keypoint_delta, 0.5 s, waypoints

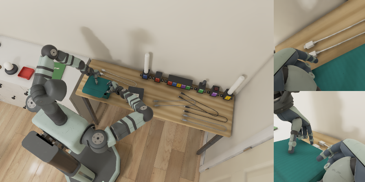R -215 1392 768, -75 66 5, 2 -4 100, 32, tips 12 7 105, 12 68 105, 6 37 63, -9 34 55. L -293 1422 859, 23 91 -33, -12 -31 -94, 61, tips 12 11 103, 13 -89 104, 5 -36 62, -8 -34 56. Base. Camera 1495, 0 88 47, 100 0 0

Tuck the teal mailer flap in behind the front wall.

R419484429514518544536522525t501506500i500496500m500499499r501500500 L497503487505513522505497517t500499500i499499500m500500500r500500500 B500500501
